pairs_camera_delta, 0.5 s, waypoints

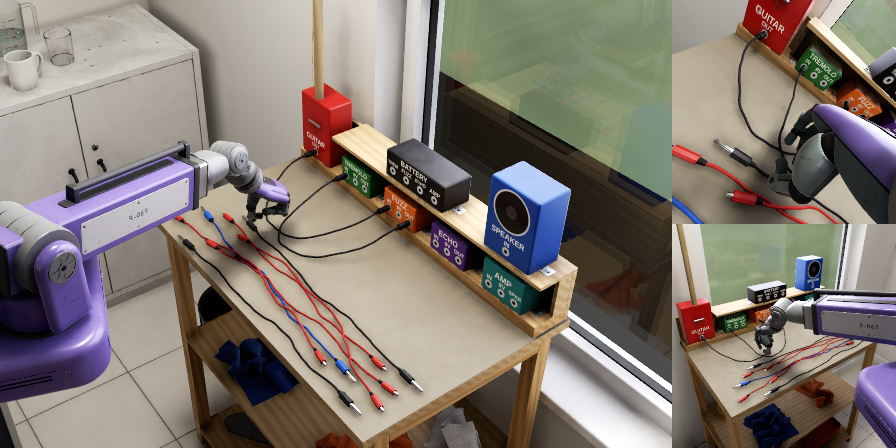R -155 -13 1945, -9 79 60, 83 -27 48, 7, tips 17 29 104, 18 66 105, 6 36 86, -9 32 78, -18 33 70. Base. Camera 2053, 0 -80 -61

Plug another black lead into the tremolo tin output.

position x=-26 y=+12 z=+14 rotation rx=-1.4 ry=-6.9 rz=-4.2 grip=-1 thumb thumb_x=+0 thumb_y=+0 thumb_z=+0 index index_x=+0 index_y=+0 index_z=+0 middle middle_x=+0 middle_y=+0 middle_z=+0 ring ring_x=+0 ring_y=+0 ring_z=-1 little little_x=+0 little_y=+0 little_z=+0
